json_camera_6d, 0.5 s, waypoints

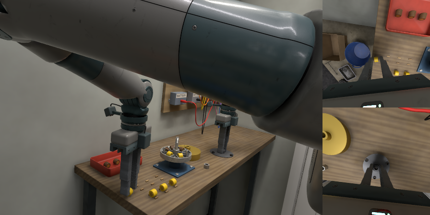R 272 189 981, -10 98 18, 64 -8 76, 24. L -88 215 594, -9 98 18, 40 -13 91, 27. Base. Camera 349, 9 -98 -18
{"right": {"position": [0.272, 0.189, 0.981], "rotation": [-0.761, -0.189, 0.620, 0.641, -0.075, 0.764], "gripper": 0.024}, "left": {"position": [-0.088, 0.215, 0.594], "rotation": [-0.912, -0.155, 0.380, 0.400, -0.125, 0.908], "gripper": 0.027}, "base": [0.000, 0.000, 0.000]}

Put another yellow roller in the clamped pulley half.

{"right": {"position": [0.272, 0.189, 0.981], "rotation": [-0.761, -0.188, 0.621, 0.641, -0.075, 0.764], "gripper": 0.000}, "left": {"position": [-0.088, 0.216, 0.594], "rotation": [-0.912, -0.156, 0.380, 0.400, -0.126, 0.908], "gripper": 0.012}, "base": [0.000, 0.000, 0.000]}
